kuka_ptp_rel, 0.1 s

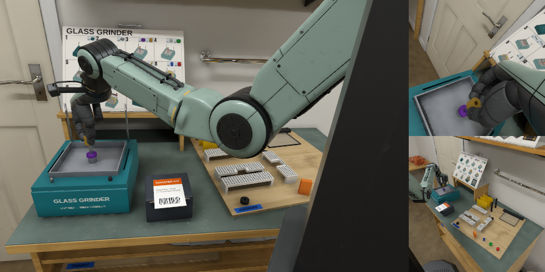R joints -86 29 77 -14 -71 23, 160 685 171, 0 1 -100, 45 89 0, 14, tips 20 38 148, 31 71 149, 9 71 149, -13 52 67. Torso joints 768. Base. Camera -291 122 509, 81 38 -44, 44 -90 5

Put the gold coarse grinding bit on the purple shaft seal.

PTP_REL {A1 -0.01, A2 -0.13, A3 -0.11, A4 -0.03, A5 0.26, A6 0.07}
GRIP(0.0)
